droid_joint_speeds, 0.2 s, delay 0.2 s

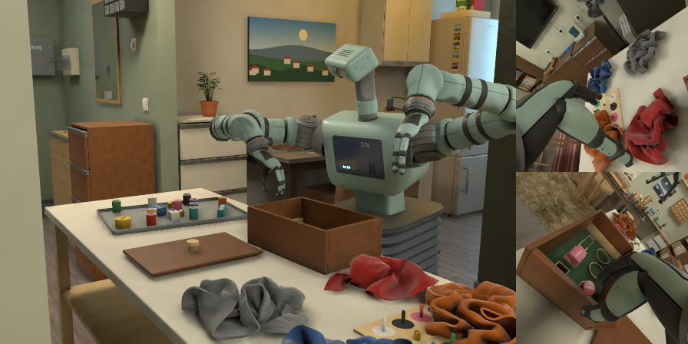R joints 94 58 -63 107 123 -70 6, 488 -35 139, 0 0 -100, 14 99 1, 43, tips 13 12 104, 18 68 106, 4 67 106. L joints 119 102 -83 110 113 -93 78, 519 385 262, 0 0 -100, -96 -27 0, 81, tips 13 10 103, 18 -89 104, 3 -90 105. Torso joints 161. Base. Camera 1515 947 442, -69 -70 -17, -71 70 0

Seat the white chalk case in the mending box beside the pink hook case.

[-0.28, 0.41, 0.20, -0.23, 0.44, -0.25, -0.60, 0.48, 0.000, 0.000, 0.000, 0.000, 0.000, 0.000, 0.000, 0.000, 0.000, 0.00, 0.00, 0.00, 0.00, 0.00, 0.00, 0.00, 0.00, 0.000, 0.000, 0.000, 0.000, 0.000, 0.000, 0.000, 0.000, 0.000, 0.000, 0.000, 0.000, 0.00]
